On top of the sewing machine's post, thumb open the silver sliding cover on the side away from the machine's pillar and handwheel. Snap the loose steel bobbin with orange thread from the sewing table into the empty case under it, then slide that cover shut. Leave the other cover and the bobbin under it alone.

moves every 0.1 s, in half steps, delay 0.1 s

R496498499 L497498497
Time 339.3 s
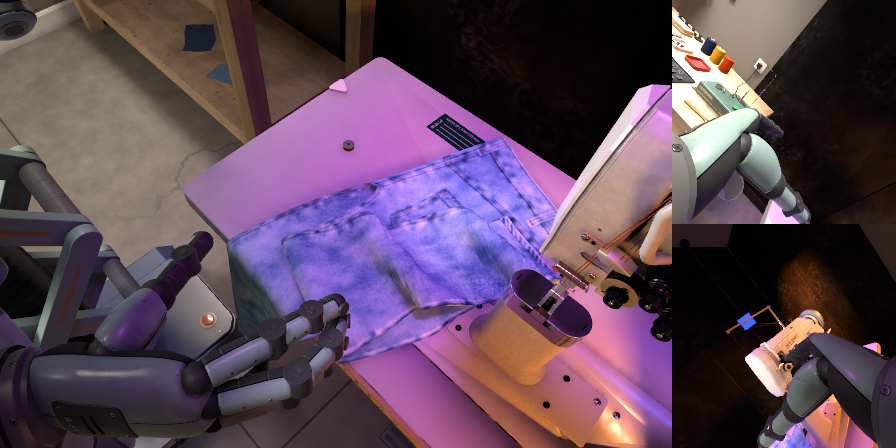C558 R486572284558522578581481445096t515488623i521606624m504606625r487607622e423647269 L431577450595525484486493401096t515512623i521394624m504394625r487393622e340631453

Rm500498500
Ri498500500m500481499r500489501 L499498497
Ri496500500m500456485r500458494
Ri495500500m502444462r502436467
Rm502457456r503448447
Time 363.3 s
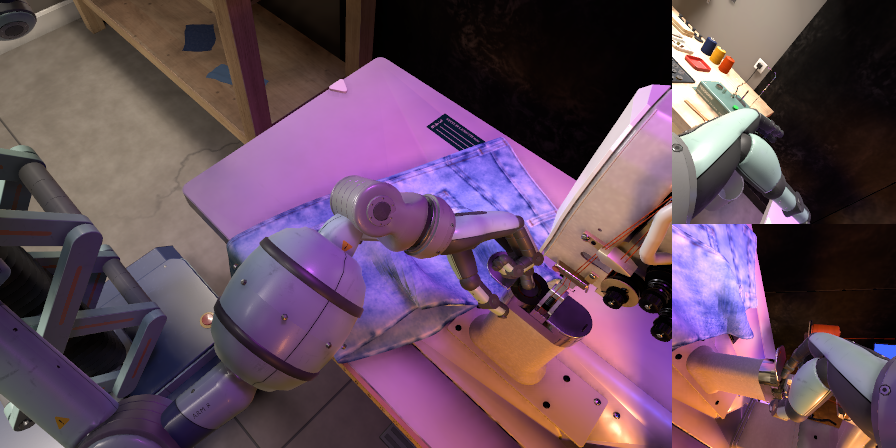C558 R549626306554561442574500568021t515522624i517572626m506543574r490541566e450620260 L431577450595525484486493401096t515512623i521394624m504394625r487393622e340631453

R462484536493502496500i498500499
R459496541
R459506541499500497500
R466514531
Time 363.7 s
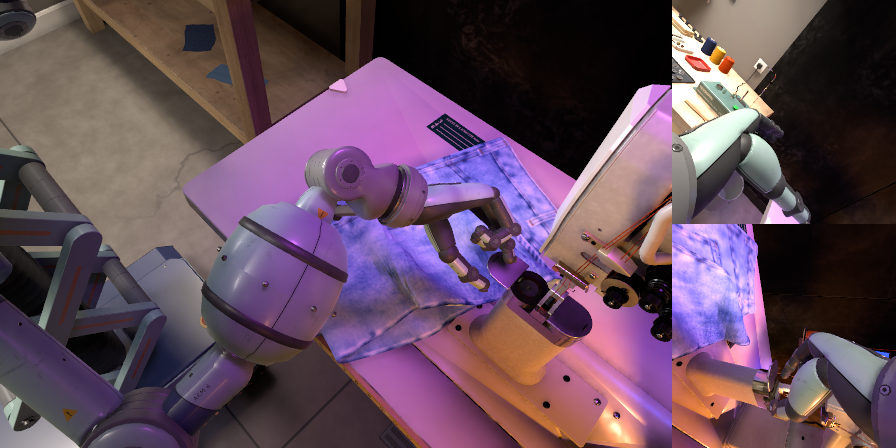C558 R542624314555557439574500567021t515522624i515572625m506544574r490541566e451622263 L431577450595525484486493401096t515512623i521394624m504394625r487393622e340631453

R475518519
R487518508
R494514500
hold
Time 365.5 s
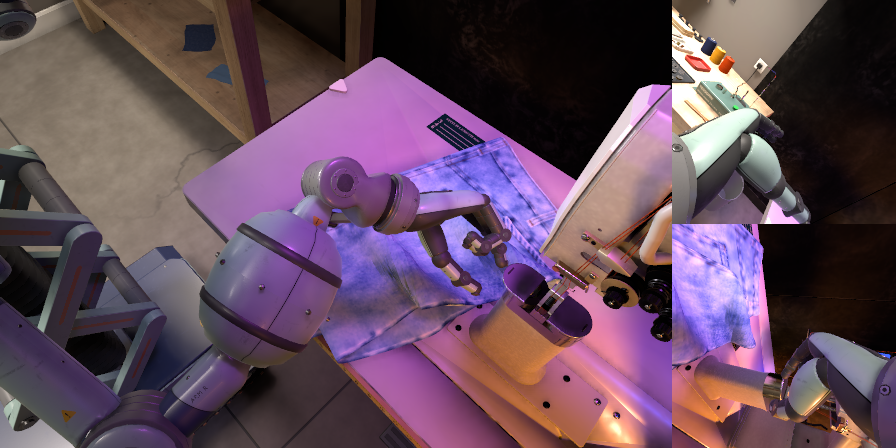C558 R543628312555557439574500567021t515522624i515572625m506544574r490541566e449622261 L430577450595525484486493401096t515512623i521394624m504394625r487393622e340631453

R503500491
R501500492i499499500
R501500492
R501500492
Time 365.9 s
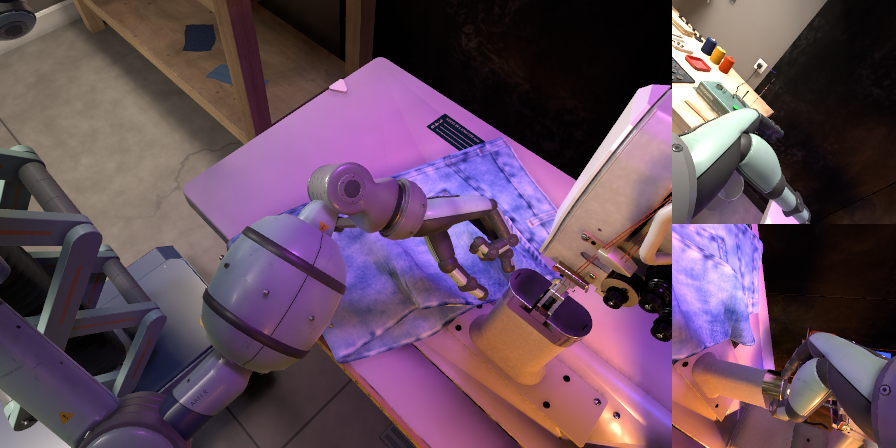C558 R544628311556557439574500568021t515522624i515572625m506544574r490541566e449622261 L430577450595525484486493401096t515512623i521394624m504394625r487393622e340631453

R501500492
R501500492
R501500490
R504502489i499500501
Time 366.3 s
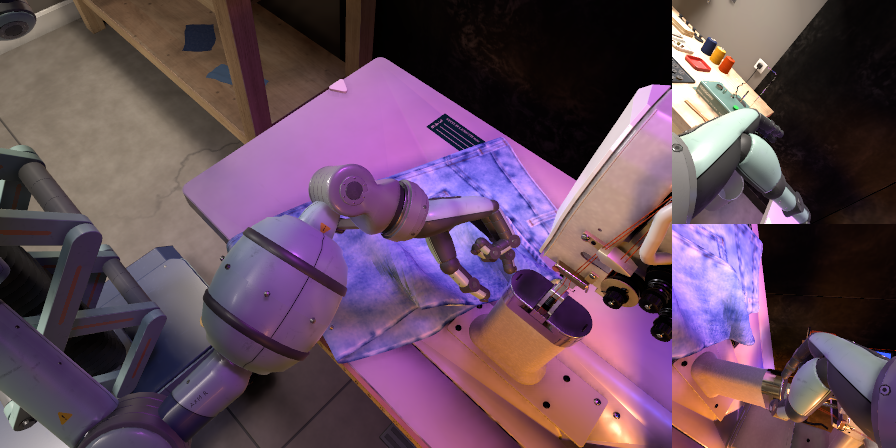C558 R545628311556557440573500568021t515522624i515572625m506543574r490541566e449622261 L430577450595525484486493401096t515512623i521394624m504394625r487393622e340631453

R505502487
hold
R505504485
R505504485499502502500
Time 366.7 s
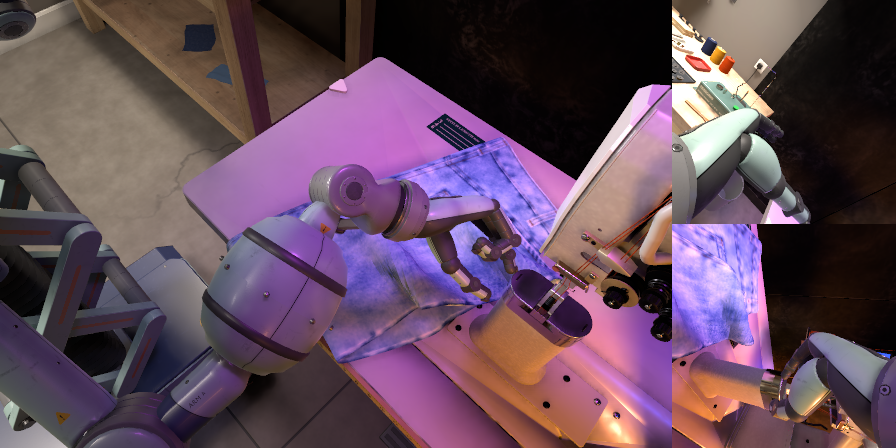C558 R545628311556557440573499568020t515522624i515571626m506543574r490541566e449621261 L430577450596525484486493401096t515512623i521394624m504394625r487393622e340631453

Ri499501500
hold
R505506485
hold
Rt500498500i499503500
R502504488t500495501i499507500
R497502490t500492500i499512499
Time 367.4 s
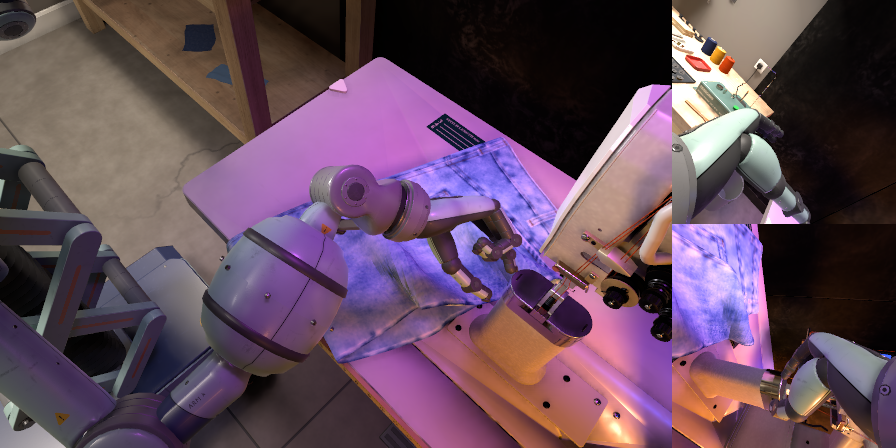C558 R545628310556557440573500569021t515521624i515572625m506543574r490541566e449621261 L430577450596525484486493401096t515512623i521394624m504394625r487393622e340631453

R486496497500500500500t500489500i499517499
R473486504500496500500t500488500i499519499
R453472507500492500500t500488500i500511500
R437462506502486501500t500489500i501507501
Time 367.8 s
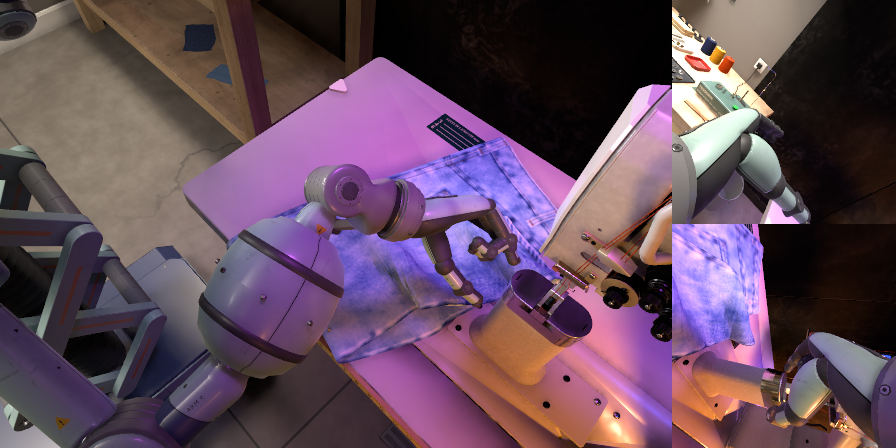C558 R542626311557557441572500570043t515509624i514591625m506544574r490541566e448621258 L431577449595525484486493401096t515512623i521394624m504394625r487393622e340631453

R426456500502480501500t500489500i501505501
R424452495500478500500t500489500i501507500
R430456493500480500500t500489499i500509499
R442464495500482500500t500491498i500508498
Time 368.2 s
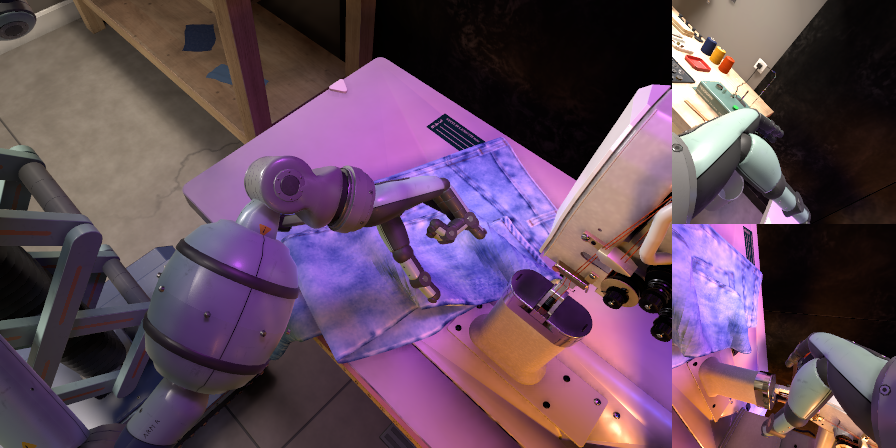C558 R527616312565557450561500579062t515495625i515599625m506544574r490541566e441621251 L431577449595525484486493401096t515512623i521394624m504394625r487393622e340631453

R458474498499486502500i500505499
R473482499499492502500
R486490497
hold
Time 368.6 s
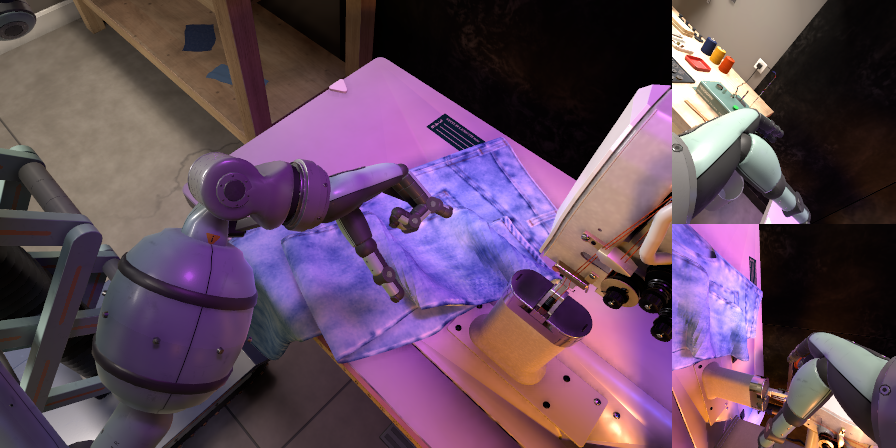C558 R520612312569557455554501584072t515488623i515606624m506544574r490541566e438621250 L431577450595525484486493401096t515512623i521394624m504394625r487393622e340631453

hold
hold
hold
hold
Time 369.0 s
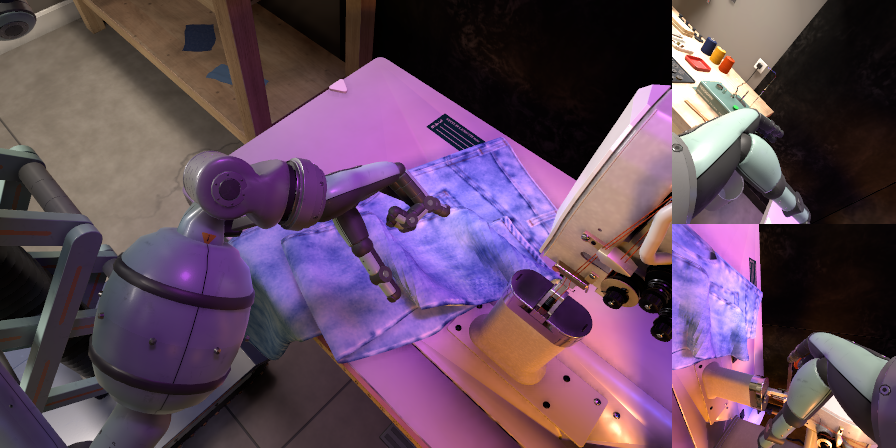C558 R520612312569557455554501584072t515488623i515606624m506544574r490541566e438621250 L431577450595525484486493401096t515512623i521394624m504394625r487393622e340631453

hold
hold
hold
hold
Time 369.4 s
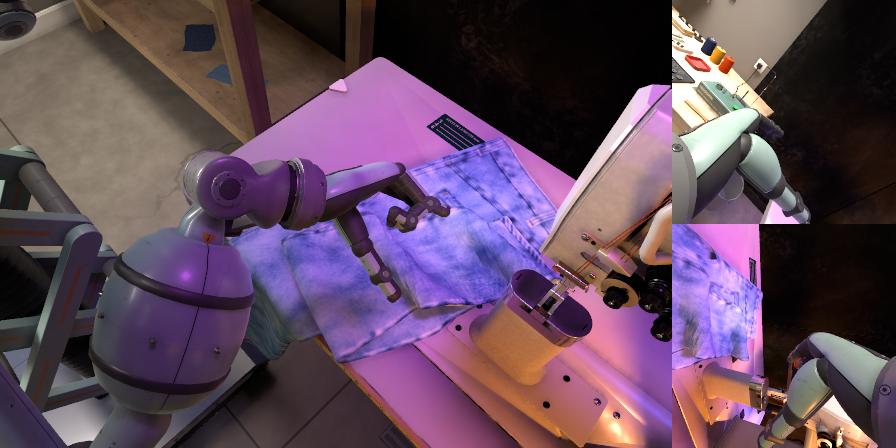C558 R520612312569557455554501584072t515488623i515606624m506544574r490541566e438621250 L431577450595525484486493401096t515512623i521394624m504394625r487393622e340631453

done
